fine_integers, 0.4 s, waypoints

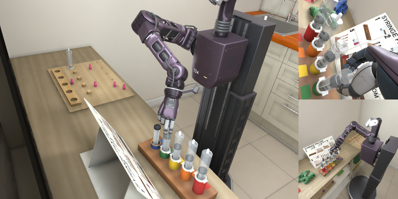R 424 184 178, 2 -3 -100, 72 69 0, 29, tips 12 17 104, 20 59 105, 5 60 106, -8 36 47, -18 35 43. Base. Camera 877 710 765, -46 -68 -56, -85 52 6
42441,18421,17750,12251,28614,-242,2948,1211,1749,10433,1964,5893,10496,488,6021,10560,-826,3628,4715,-1821,3476,4287,0,0,0

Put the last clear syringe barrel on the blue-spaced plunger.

42643,17984,21019,12251,28611,-245,4010,1206,1120,10427,1964,6600,10498,492,6723,10556,-826,3428,5015,-1821,3476,4487,0,-4,-1
